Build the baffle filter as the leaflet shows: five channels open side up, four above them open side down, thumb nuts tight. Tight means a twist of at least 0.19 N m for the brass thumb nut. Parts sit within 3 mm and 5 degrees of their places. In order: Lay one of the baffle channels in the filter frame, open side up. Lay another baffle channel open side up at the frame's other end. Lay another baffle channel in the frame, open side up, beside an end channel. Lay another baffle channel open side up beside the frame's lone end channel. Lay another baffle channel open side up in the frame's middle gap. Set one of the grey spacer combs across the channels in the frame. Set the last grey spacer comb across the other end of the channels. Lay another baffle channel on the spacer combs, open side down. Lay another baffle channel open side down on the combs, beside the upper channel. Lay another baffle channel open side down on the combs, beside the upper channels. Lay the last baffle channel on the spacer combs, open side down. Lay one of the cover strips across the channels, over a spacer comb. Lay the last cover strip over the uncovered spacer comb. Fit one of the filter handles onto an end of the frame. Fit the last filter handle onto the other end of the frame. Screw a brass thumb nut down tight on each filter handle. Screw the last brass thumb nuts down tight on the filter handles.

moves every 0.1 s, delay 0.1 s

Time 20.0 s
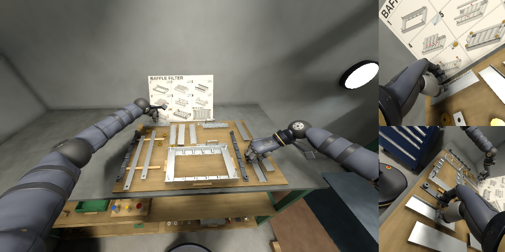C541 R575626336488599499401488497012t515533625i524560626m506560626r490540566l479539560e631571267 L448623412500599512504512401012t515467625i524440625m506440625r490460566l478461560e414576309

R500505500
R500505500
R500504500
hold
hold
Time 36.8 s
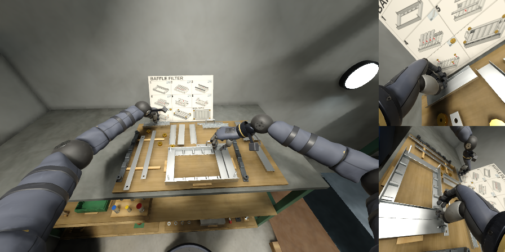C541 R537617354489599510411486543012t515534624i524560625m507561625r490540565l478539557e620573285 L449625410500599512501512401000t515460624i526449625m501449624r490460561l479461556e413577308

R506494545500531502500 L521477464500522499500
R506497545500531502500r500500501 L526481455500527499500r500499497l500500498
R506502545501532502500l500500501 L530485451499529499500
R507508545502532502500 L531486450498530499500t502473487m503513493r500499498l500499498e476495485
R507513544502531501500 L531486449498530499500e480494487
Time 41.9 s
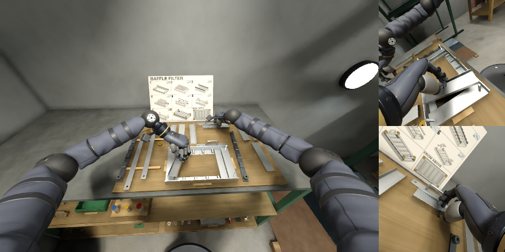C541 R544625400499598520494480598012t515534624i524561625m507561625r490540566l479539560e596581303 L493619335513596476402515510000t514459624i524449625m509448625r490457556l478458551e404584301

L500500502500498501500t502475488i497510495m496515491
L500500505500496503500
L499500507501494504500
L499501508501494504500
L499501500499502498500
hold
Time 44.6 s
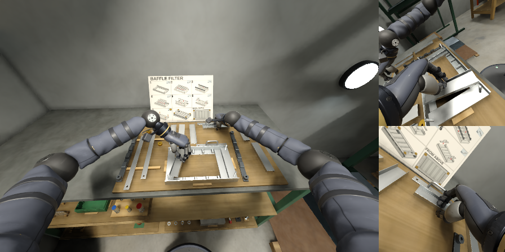C541 R544629400499598519494480598012t515534624i524561625m507561625r490540566l479539560e596582302 L493619335511596476401514508000t515459623i524448625m507447625r490457556l478458551e404583301

hold
hold
hold
L499500500501498500500
L499499500502497501500
L499499500502497501500
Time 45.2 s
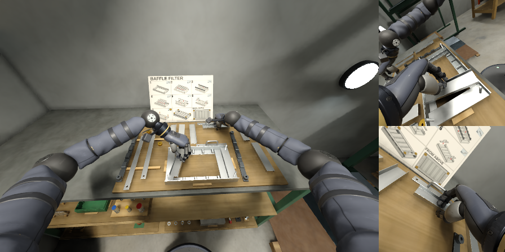C541 R544629400499598519494480598012t515534624i524561625m507561625r490540566l479539560e596582302 L493618335511597477401513506000t514459623i524448625m507448625r490457556l478458551e403583301

L500500500502496501500
L500500499502496501500
L499500499503496501500
L499500500503497501500
L500499499502497501500
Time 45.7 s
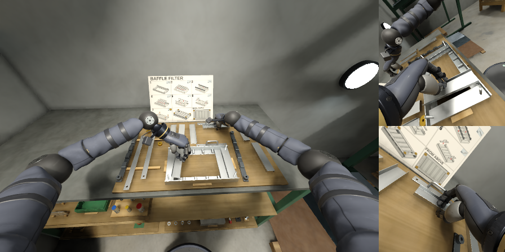C541 R544629400499598519494481598012t515534624i524561625m507561625r490540566l479539560e596582302 L493619335511598483401511500000t515459623i524448625m507448625r490457556l478458551e401582299

R500500500 L500499499502496501500
L500500499502496501500t505475489m498516491
L499500500502497501500
L500499499503497500500
L500499499503496500500
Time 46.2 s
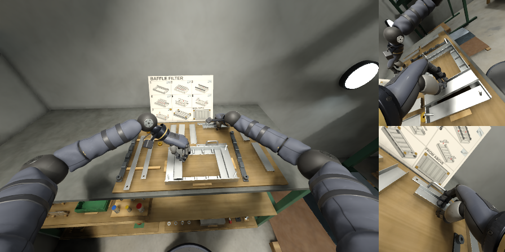C541 R544629400499598519494481598012t515534624i524561625m507561625r490540566l479539560e596582302 L493618335511599488401510493000t515460624i524448625m506449625r490457556l478458551e399582298

L499500499502496501500
L499500500502497501500
L500500500502497501500
L500501499
L500502500
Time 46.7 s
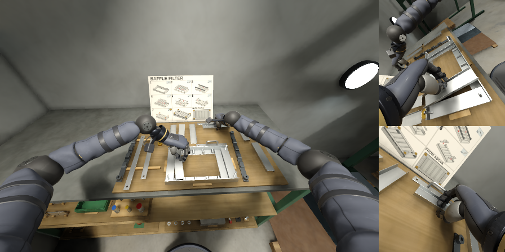C541 R544629400499598519494481598012t515534624i524561625m507561625r490540566l479539560e596582302 L493619335510599492401509488000t515460624i524448625m506449625r490457556l478458551e397581297

L500504500
L500505500t504474487m499514491
L500504500
L500503501
L500504501501500500500
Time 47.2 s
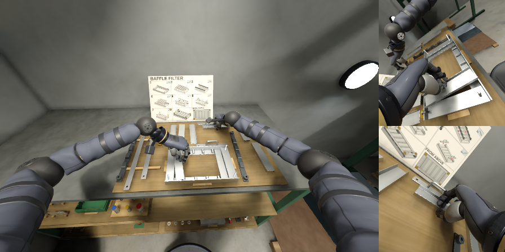C541 R544629400499598519494481598012t515534624i524561625m507561625r490540566l479539560e596582302 L493621335510599491401509488000t515460624i524448625m504449624r490457556l478458551e397582297

L500505500
L500505499502500500500
L500505499503500500500
L500505498503500500500
L500505498503500501500
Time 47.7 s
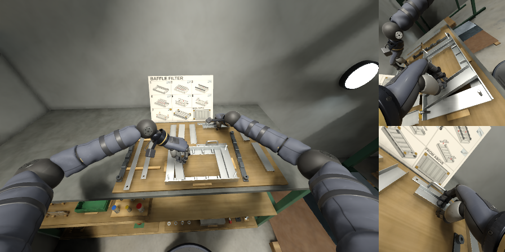C541 R544629400499598519494481598012t515534624i524561625m507561625r490540566l479539560e596582302 L493623335510599495401509488000t515459623i524448625m504449625r490457556l478458551e397583296

L500506499
L499507499501500500500t504476489i496514494
L499508499
L499509499
L499509499t504478490i497516492m501517489
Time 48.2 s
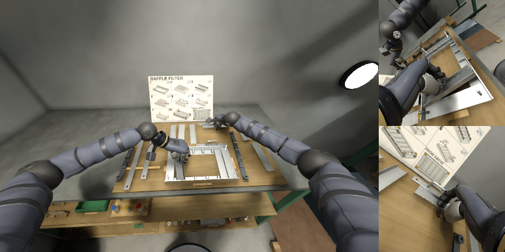C541 R544629400499598520494480598012t515534624i524561625m507561625r490540566l479539560e596583303 L493626335510600497401509488000t514457623i523446626m504447626r490457556l478458551e397584295

L500509499e499500499
L500507499
Li495513494
L499500500t504475488i494511495
hold
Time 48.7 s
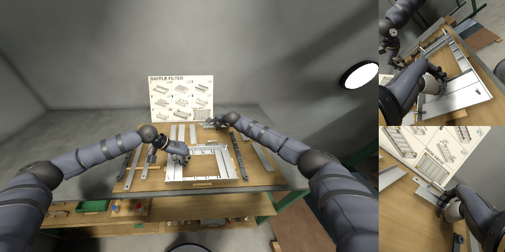C541 R544629400499598519494480598012t515534624i524561625m507561625r490540566l479539560e596583302 L493628335510600497401509488000t515459624i525449625m505448625r490457556l478458551e396585295

Rt500501500i500498500m500498500 Lt504477490i495511495m499514492
Rt500504500i500495500m500495500 Lt502490497i500505498m500507497
Ri500495500m500495500 Lt500501500i503500500m499500500
Rt500504500i500494500m500495500 L500499500t500502500i502498500m498498500
Rt500504500i500494500m500495500 Lt500503500i501497500m499497500
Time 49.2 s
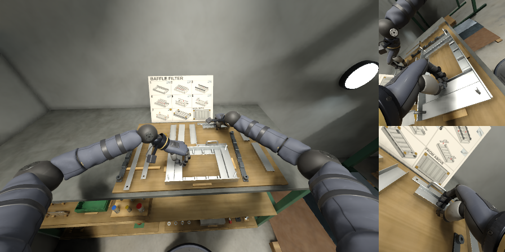C541 R544629400499598519494480598003t515537624i524556626m507556625r490540566l479539560e596583302 L493628335509600497401509488000t515461624i525447625m506446626r490457556l478458551e396585295

Rt500504500m500495500 L500499500t500503500i501496500m500496500
Rt500504500 L500498500t500505500i500494500m500495500r500501502l500501501
Rt501508497i498495498m499496498r500500499l500500499 L500493500t500503500i499495500r500500504l501502505
Rt502519492i497490496m499492495r500500497l500500498 L500488500r500502504l500501503
Rt504528486i496486493m498487491l501500497 L496480509t500501500r500502506l501502505
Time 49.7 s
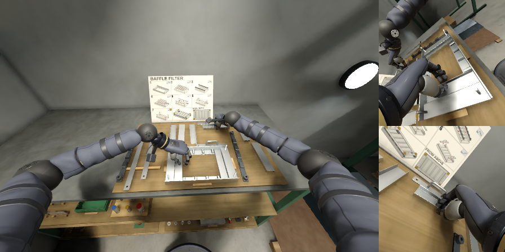C541 R544629400499598519494481598000t515540624i524552626m506552626r490540565l478539559e596583302 L493625335510600497401509488010t515466624i525441625m506441625r490458559l478460554e396583295

Ri496486493r500500497 L490472521501501499500i499499501m500499500r500502505l500500503
R500495500t504528486i496485493m499486492r500500497l501501497 L484470532501502498500r500501505
R500488500t504527487r500500497 L480474541501502497500r500500502l500500502
R498476496500498500500r500500497l500500498 L478486546501502497500r500500502
R495466490500494500500r500500497l500500498 L477499548502502497500
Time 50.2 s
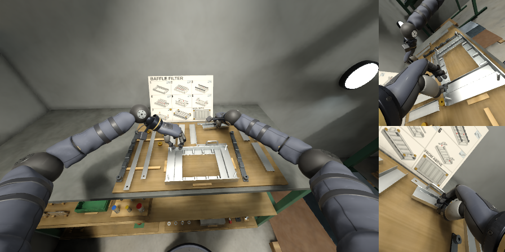C541 R544624399499598519493481598000t515540624i527549625m506553626r490540561l479540555e597581302 L484613353513599499401513491012t515467624i524440626m506440625r490460565l478460558e399579299

R489471478499486501500 L478511546502502497500l501500501
R482484464499476501500m499485491r500501497l500501498 L480519542501502497500
R478495456499471501500e525494484 L483521535501502498500e521502511
R477497455499470501500e522493485 L486519528502501499500l500501501e519501511
R476496456499469502500t505528486r499501499l500501499e517494488 L490513520502500499500e514500508
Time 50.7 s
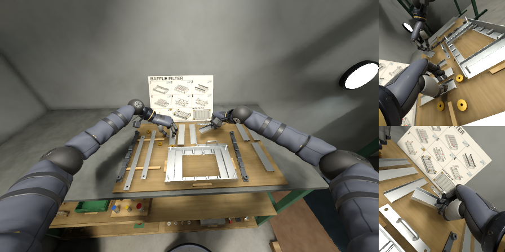C541 R534615381490598516454481587000t514540624i527549625m504553625r490541557l479540552e608576296 L474621374518598500402518495012t515467624i524440626m506440625r490460566l479461559e409580305

R475497456499469502500 L494508512501500499500
R474497457499469501500 L497503506
R474498457499469501500t506528486i492487494m501484491r500501499l500501499 L499501502
R474499458498470501500
R473499458498470501500
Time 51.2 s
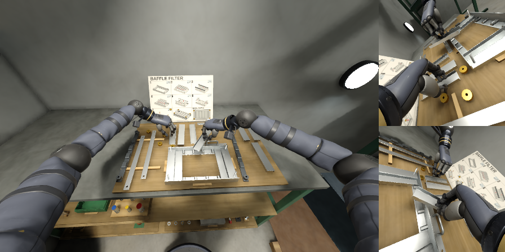C541 R521614357482598507415481549000t514541623i521552626m505552625r490542556l478542551e612576293 L472623378519598501402519496012t515467624i524440626m506440625r490460566l478461560e413580307

R472500460498470501500t506527487m500486492r500501499
R474503462498471501500
R477505467499475501500t503527487i500482492m500489493
R481507474499481501500
R487508482499487500500e490504506
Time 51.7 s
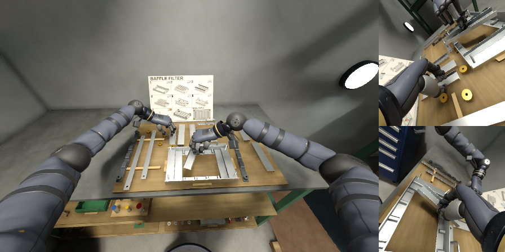C541 R508616338480598496402481504000t517541624i524552626m503551625r490543556l478542551e605580297 L472623378519598501402519496012t515467624i524440626m506440625r490460566l478461560e413580307

R492508489499492500500t501527487m502487492
R497505495
R499502498499499500500
hold
hold
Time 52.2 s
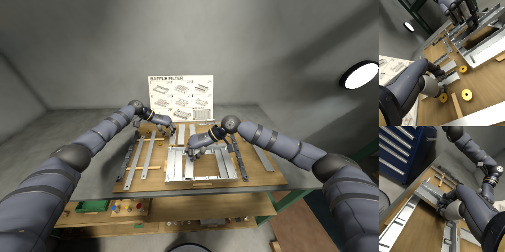C541 R506618335481598493402481497000t517541624i525552626m503551625r490543556l478542551e603581298 L472623378519598501402519496012t515467624i524440626m506440625r490460566l478461560e412580307

R499500500501499501500t499527487i494483492
R499500500501497501500
R500500501501495501500
R499500501501495501500
R499500501500496501500
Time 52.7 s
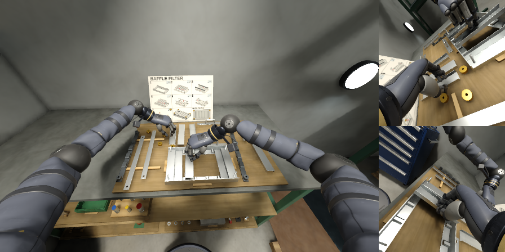C541 R505618335480598494403479491000t517541624i524552626m503551625r490543556l478542551e602582299 L472623378519598501402519496012t515467624i524440626m506440625r490460566l478461560e413580307

R500500500500498501500
Rt498527487i495482491
hold
R500499500
hold
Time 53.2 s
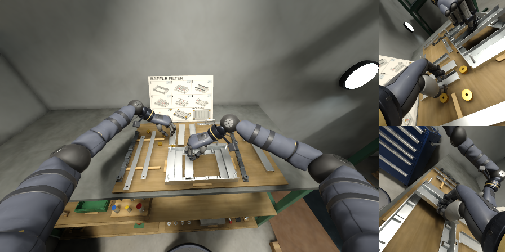C541 R505618336479598493403479489000t515541624i521552626m503551625r490543556l478542551e602582299 L472623378519598501402519496012t515467624i524440626m506440625r490460566l478461560e412580307

R500500500500499500500t498527487i498483492
R500500500500498500500 L499501500
R500500499499498500500 L499503499
R500501499499497500500i492485493m501485491 L500505499
R500501500499497501500 L500505500
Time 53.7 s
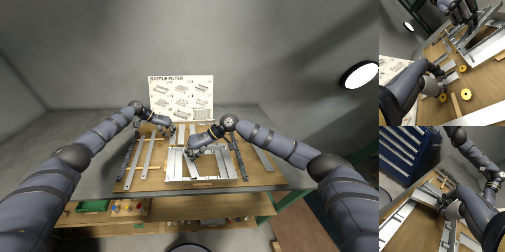C541 R505619335479598492403479486000t514540624i527549625m504552625r490543556l478542551e601583299 L472625378519598501402519496012t515467624i524440626m506440625r490460566l478461560e412581306

R500502500 L500505500
R501503500m498489494 L500505500
R501504499t503528487i496488494 L500505500
R500504500 L500506500
R500504501m498485492 L500506500
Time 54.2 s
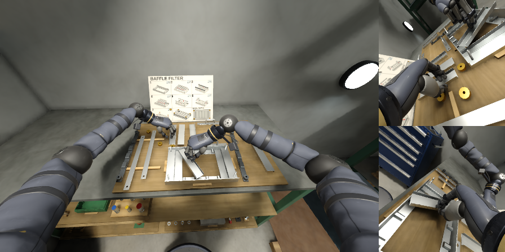C541 R505620335479597491404478485000t510541623i523548625m506554626r490543556l478542551e600584299 L472628378519598501402519496012t515467624i524440626m506440625r490460566l478461560e413582306

R500504502 L500505500
R500504501501500500500 L500503500
R500504499t506527487m497486492
R500505498502500500500
R500505498503500500500
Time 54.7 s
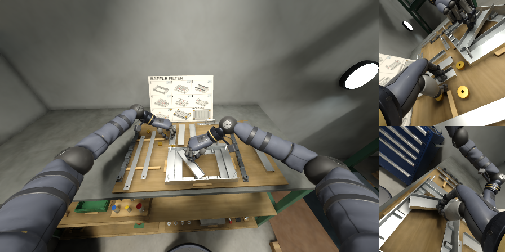C541 R505623336479597493404478484000t510541623i522548624m509554626r490543556l478542551e600585298 L472629378519598501402519496012t515467624i524440626m506440625r490460566l478461560e414582306

R500505499503500500500t507527487i498489495
R500505499503500500500
R500504499
R500504499t508527487i494490494m495484491
R500505500
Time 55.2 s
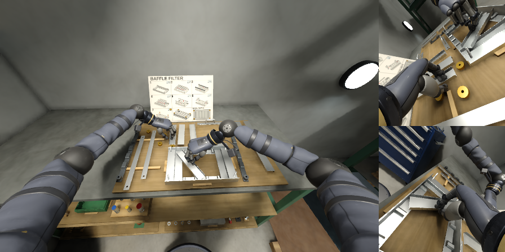C541 R505626335479598497404479483000t511541623i524547624m510554626r490543556l478542551e601586297 L472629378519598501402519496012t515467624i524440626m506440625r490460566l478461560e414582306

R500506500t510527487m495483491
R500506500i497490496
R500508500
R500499500t512528487i499491496m496483491
hold
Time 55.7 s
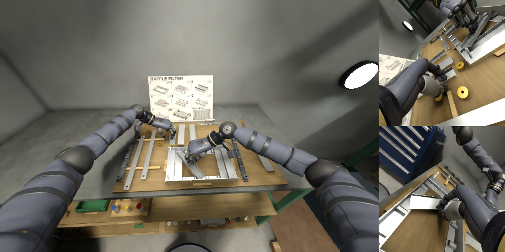C541 R505627336478598497404478483000t510541623i521547624m508554626r490543556l478542551e601587297 L472629378519598501402519496012t515467624i524440626m506440625r490460566l478461560e414583307

hold
Rt513528486m497482489
Lt500500501
hold
R499501499
R499503499
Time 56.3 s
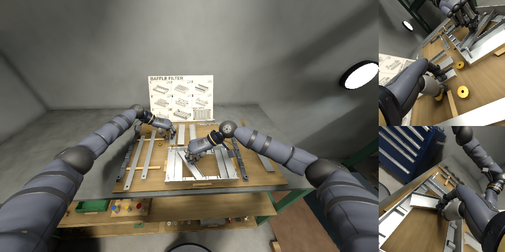C541 R505626336479598497404479483000t511541623i523548624m508554626r490543556l478542551e601587297 L472629378519598501402519496012t515466625i524440626m506440625r490460566l478461560e414582306

R499505499
R499507499t514529486m497482489
R499508499
Lt500500499
R499500500t515530485i498493497m498483490
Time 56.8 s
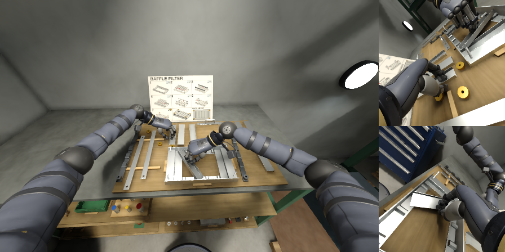C541 R505627336478598497404478483000t510539624i522547624m507553625r490543556l478542551e601587297 L472629378519598501402519496012t515466625i524440626m506440625r490460566l478461560e414583307

hold
hold
Rt516530485 Lt500501501
hold
hold
R499499499
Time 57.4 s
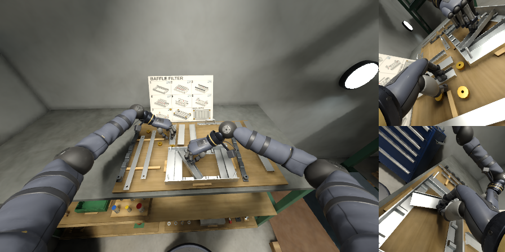C541 R505627336479598497404478483000t511540624i522548624m506553625r490543556l478542551e601587297 L472629378519598501402519496012t515467625i524440626m506440625r490460566l478461560e414582306

R499497499
R500493499
R500489499t517530485m498482489
R500487499 Lt499501500
R500485499500500500500i498488494m498481488
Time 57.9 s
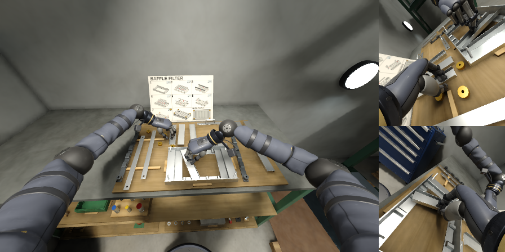C541 R505625335479598496404479483000t514541624i522550625m507553626r490543556l478542551e601586297 L472629378519598501402519496011t516466625i524440626m506440625r490460566l478461560e414582306

R499483499
R499485499 Lt499501500
R499488499
R500491500
R500494500
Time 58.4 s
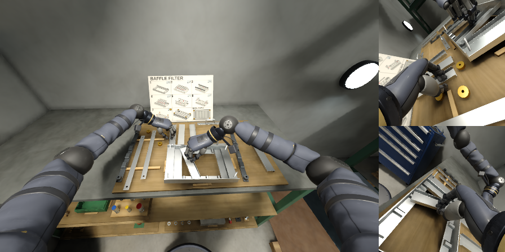C541 R505620335479598496404479483000t516540624i523550625m507553626r490543556l478542551e601584298 L472629378519598501402519496011t515466624i524440626m506440625r490460566l478461560e414582306

R501492500t511529485i497488495 Lt499502500
hold
hold
hold
R500497499
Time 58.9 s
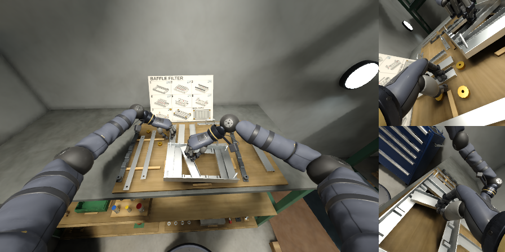C541 R505619335479598496404479483000t516540624i525550625m507553626r490543556l478542551e601584298 L472629378519598501402519496012t515467624i524440626m506440625r490460566l478461560e414582306

R500497499499502500500
R500496499499503499500
R500496499499504498500
R500495499499504499500
R500495499499504499500
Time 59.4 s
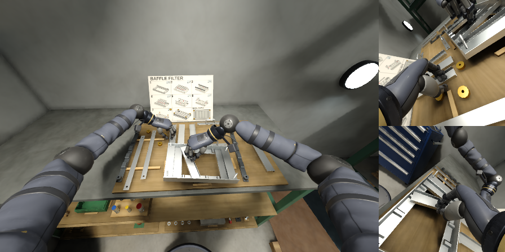C541 R505619335480598495403480488000t516540624i525550625m507553626r490543556l478542551e602583298 L472629378519598501402519496012t515467624i524440626m506440625r490460566l478461560e414582306

R500495499499505499500 Lt500501501
R500496499499505499500
R500496499498504498500
R500496499498504498500t509529485i496490495
R500496499499504499500
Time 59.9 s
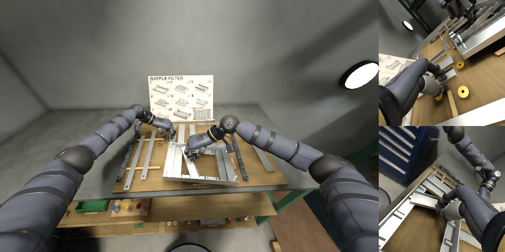C541 R505619335483598494402482496000t516540624i524549625m507553626r490543556l478542551e602582298 L472629378519598501402519496012t515467625i524440626m506440625r490460566l478461560e414582306

R500496499499504499500
R500495499499505499500
R500495499499505499500
R501496499499504498500t510530485i497492496m498481487
R500496499498504498500
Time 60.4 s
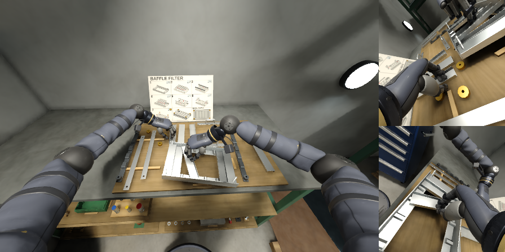C541 R505617335484598494401484503000t518548621i524550625m505544620r490543556l478542551e603581298 L472629378519598501402519496012t515467625i524440626m506440625r490460566l478461560e414582306

R500503499500499500500t501520490i496487494m500495498 L500499500t500501500
Rt501517491i495484493m500503504
hold
Rt503510494i495490496m500501501
Ri496490496
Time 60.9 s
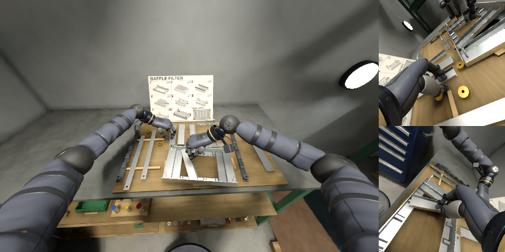C541 R505618335484598494401484502000t515557617i524547624m505540619r490543556l478542551e603582298 L472629378519598501402519496013t515467625i524440626m506440625r490460566l478461560e414582306

Rm500499499 Lt500499500
Rt501505497i497492497m500502501r500501499l500501499
Rt500498500i499495498m500506503r500501498l500501498
R501499500t499490504i501499500m500510505
Rt499488504i500501500m500511505r499500500l500499500 L500500499
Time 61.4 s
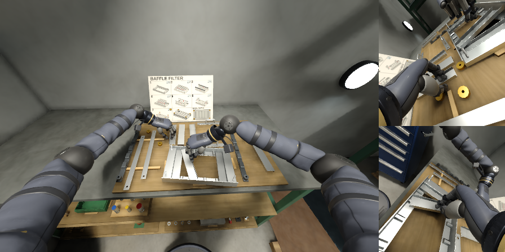C541 R505618335484598494401484503000t515555618i525548625m505540618r490544554l478543549e603582298 L472629378519598501402519496012t515467625i524440626m506440625r490460566l478461560e414582306

R500499500t498488504i501501501m500511505r500499503l501498503
Rr500498504l501498504
Rt498489503m499511506r500498504l501499504
R500500500500501500500t497489503r500499503l501499503
R500499499500502500500i501501501
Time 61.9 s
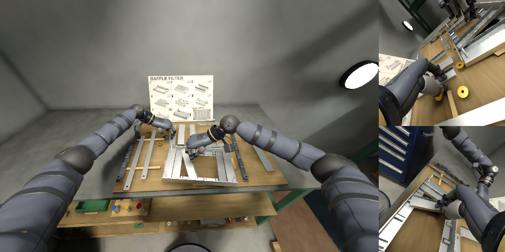C541 R505618335484598494401484503000t516553617i526548625m505541618r490541559l478541554e603582298 L472629378519598501402519496012t515467625i524440626m506440625r490460566l478461560e414582306

R500498499499504500500r500500501
R500497499499505500500r500500501
R500497499500504500500t496489503i501502500m498511506
R500497499500504500500
R500497499499505500500
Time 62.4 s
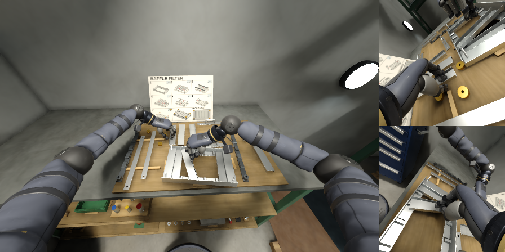C541 R505616335483598494402484511000t516552617i526548625m505541618r490541560l479540554e604581297 L472629378519598501402519496012t515467625i524440626m506440625r490460566l478461560e414582306

R500497499499505500500t496490503i502503501
R500497499499504500500
R501497499499504500500t495490502
R501497500499504500500t495484504i502505502m498512508r500499506l500499505
R500497500500504500500
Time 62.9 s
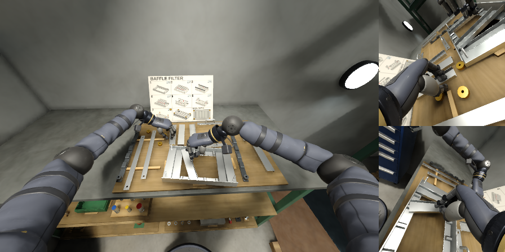C541 R505615334483598493403484519000t516550616i528550626m505542618r490541561l479540555e606580297 L472629378519598501402519496012t515467625i524440626m506440625r490460566l478461560e414582306

R499497499500505500500t494484504
R500497499499505500500t496490502i500501501
R500497499499504500500t499495501i499501500m501500500
R500497499499504500500t501498501i498500500
R500498499499504500500t503502500i497496499m501499498r500500499
